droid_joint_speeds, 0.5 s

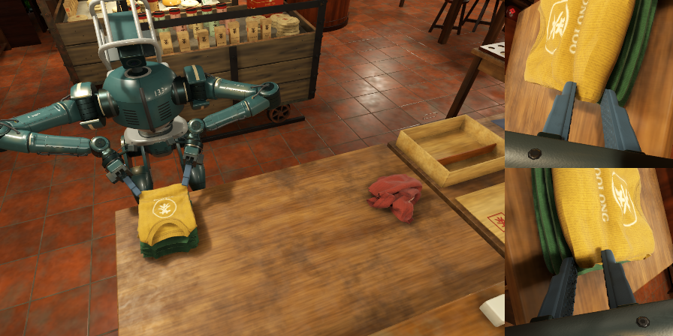R joints 110 51 -120 141 -155 52 17, 433 -86 892, 72 43 -54, 61 -1 80, 26. L joints 99 51 -107 139 -152 57 9, 440 76 891, 72 -43 -55, -61 -1 -79, 27. Torso joints 263. Base. Camera 1263 74 1691, -70 21 -68, 31 95 -2

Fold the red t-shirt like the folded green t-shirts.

[0.09, 0.33, -0.02, 0.04, 0.30, -0.16, -0.36, 0.72, 0.18, 0.29, -0.12, 0.05, 0.26, -0.21, -0.23, 0.73, -0.001, 0.000, 0.000, 0.000]
